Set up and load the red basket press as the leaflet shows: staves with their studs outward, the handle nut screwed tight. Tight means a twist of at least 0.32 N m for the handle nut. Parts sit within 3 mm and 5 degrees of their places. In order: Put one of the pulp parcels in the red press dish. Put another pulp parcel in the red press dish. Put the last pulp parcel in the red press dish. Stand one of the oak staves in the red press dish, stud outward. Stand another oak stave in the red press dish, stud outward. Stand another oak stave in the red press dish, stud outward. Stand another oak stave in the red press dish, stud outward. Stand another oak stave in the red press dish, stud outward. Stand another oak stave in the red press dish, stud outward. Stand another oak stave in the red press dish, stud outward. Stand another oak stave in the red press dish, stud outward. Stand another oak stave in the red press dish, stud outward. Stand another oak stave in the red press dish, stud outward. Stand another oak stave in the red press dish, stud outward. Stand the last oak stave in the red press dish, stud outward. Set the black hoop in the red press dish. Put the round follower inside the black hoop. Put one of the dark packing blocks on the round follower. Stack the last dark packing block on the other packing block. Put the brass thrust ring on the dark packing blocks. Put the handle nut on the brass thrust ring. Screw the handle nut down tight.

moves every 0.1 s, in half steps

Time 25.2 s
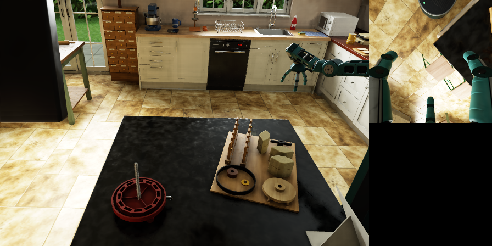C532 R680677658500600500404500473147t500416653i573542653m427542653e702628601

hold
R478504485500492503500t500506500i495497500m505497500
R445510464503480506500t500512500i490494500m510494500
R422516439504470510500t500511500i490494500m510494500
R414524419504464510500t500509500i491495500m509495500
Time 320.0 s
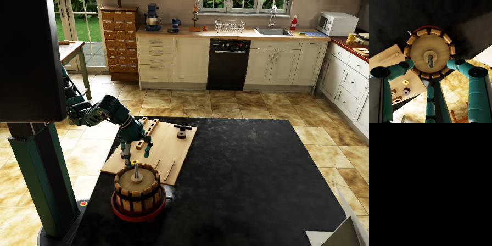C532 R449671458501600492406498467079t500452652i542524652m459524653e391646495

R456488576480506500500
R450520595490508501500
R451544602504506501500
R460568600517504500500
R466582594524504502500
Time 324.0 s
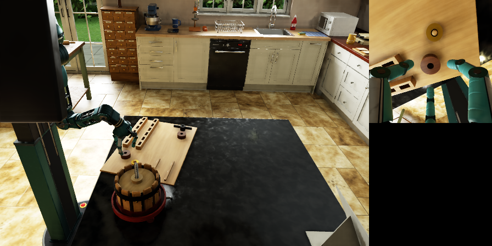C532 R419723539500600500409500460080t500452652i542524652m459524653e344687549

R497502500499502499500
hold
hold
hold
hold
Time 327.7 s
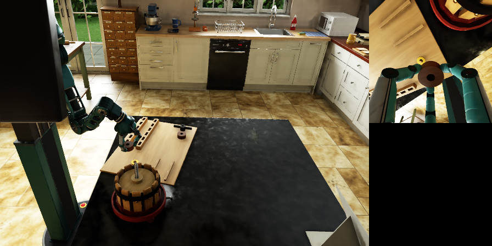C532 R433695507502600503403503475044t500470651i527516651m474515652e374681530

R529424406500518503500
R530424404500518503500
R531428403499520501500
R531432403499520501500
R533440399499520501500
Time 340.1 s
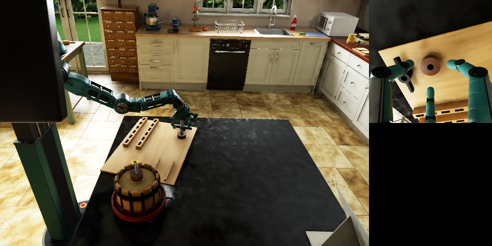C532 R496723588500600500415500447079t500452653i541524652m458524652e417669564

R501524499t500505500i496498500m504498500
R501546499
R500546500t500505500i496498500m504497500
R500532500t500506500i496498500m504497500
R500520500t500506500i496498500m504497500
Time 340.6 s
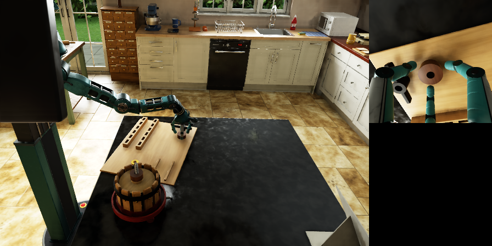C532 R497732587500600500415500447067t500459653i537521652m463521653e417669564

R500512500t500506500i496498500m504497500
Rt500506500i496498500m504497500
Rt500506500i496498500m504497500
Rt500506500i496498500m504497500
Rt500506500i496498500m504497500
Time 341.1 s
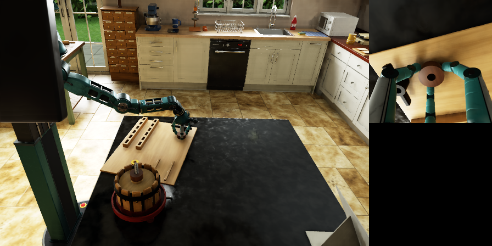C532 R497733587500600500415500447052t500469653i531518652m469518653e417669564

Rt500506500i496498500m504497500
Rt500506500i496498501m504497500
Rt500506498i494497499m507496498
Rt500517492i479488491m522488490
R500502500t500528485i467481480m534480479
Rt500530483i463479476m538478475
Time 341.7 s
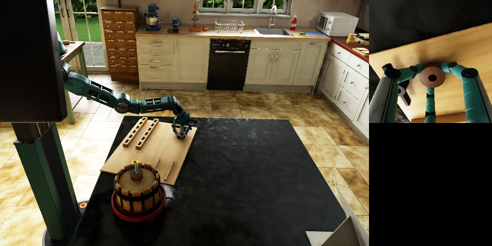C532 R497733587500600500415500447044t500473652i528516652m472516652e417669564

Rt500529484i464480477m538478476
R500492500i465480478
R502462493t500528485
R506432480499502501500
R514426445496508504500
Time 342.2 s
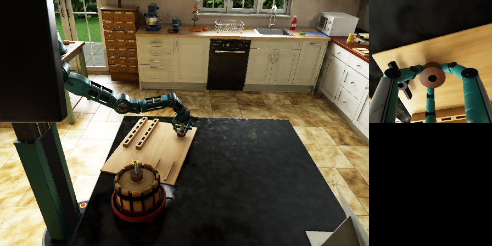C532 R497726586500600500415500448043t500474652i527516651m472516652e418669563

R520434408491512506500
R522442387491514506500
R519440384494516506500
R509440386497518506500
R502436390499518504500
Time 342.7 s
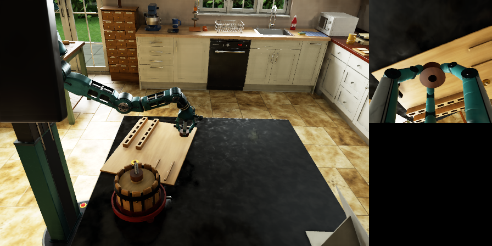C532 R501709558495600495409493460043t500474652i527516651m472516652e423662551

R496432392500516506500i464481478
R491430392500516506500i464481478
R482430392500518506500i464481478
R475432393501518504500i464481479
R471434395503518503500i464481479m538479476
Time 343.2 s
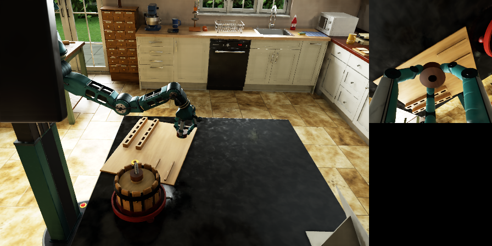C532 R498691530490599497404490475043t500474652i527516651m472516652e425656536

R465438395503518503500i464481479m538479476
R458440393503518503500i464481479m538479476
R452446393503518503500i464481479m538479476
R448454392503518500500i464482479m538479476
R443462391501518499500t500528486i464482479m538479476
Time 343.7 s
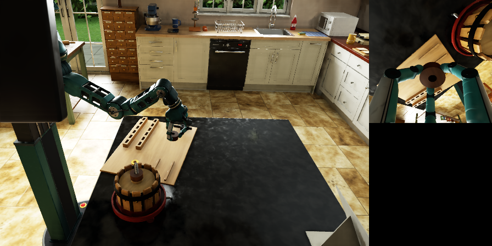C532 R486676502490599502401490491043t500474652i527516651m472516652e423652519

R438470393500518497500i464482479m538479476
R433476393499518496500i464482479m538479476
R428484394499518496500i463482479m538479476
R424490395499518496500i463482479m538479476
R421496401497520494500i463482479m538479476
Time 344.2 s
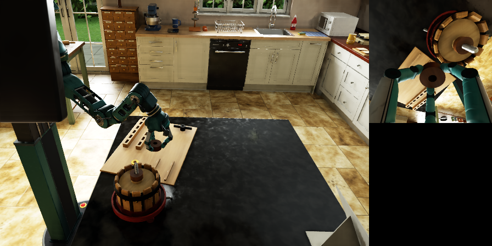C532 R468671474494600503400494507043t500474652i527516651m472516652e413654503

R420502405496520493500i463482478m538479476
R431504422497516494500i463482478m539479476
R444504442496512496500i463482478m539479476
R465502467497506497500i463482479m539479476
R482502484499504499500i463483478m539479475
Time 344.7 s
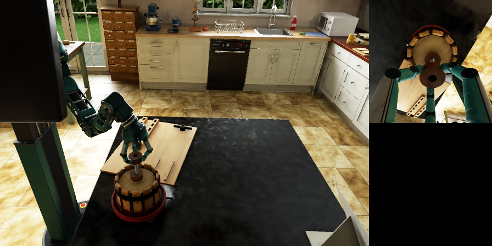C532 R453671456500600500402500520043t500474652i527516651m472516652e402659493

R494502494i463483478m539479476
Ri463483478m539479476
R500500500i463483478m539479476
Ri463483478m539479475
Ri463483478m539479475
Ri463483478m539479475
Ri463483478m539479475
Ri463483478m539479475
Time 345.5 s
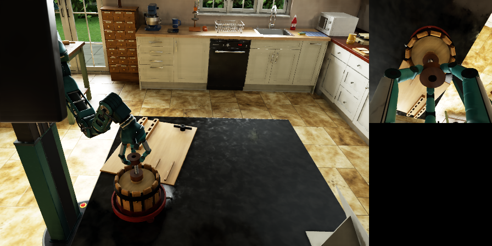C532 R451672455500600500402500521043t500474652i527516651m472516652e401659493

Ri463483478m539479475
R503504500i463483478m539479475
R506506500i463483478m539479475
R507510499t500527486i463484478m539479475
R504510499i462484478m539479475
R500512500i462484478m539479475
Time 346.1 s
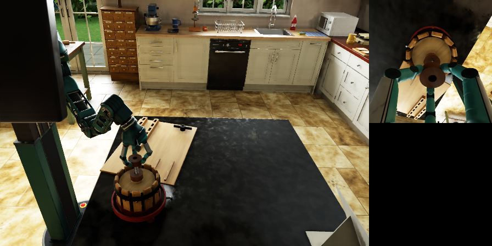C532 R453674454500600500402500521043t500474652i527516651m472516652e401660493

R499510501i462484478m539479475
R500508500i462484478m539479475
R500504500i462484478m539479475
Ri462484478m539479475
Ri462484478m539479475
Ri462484478m539479475
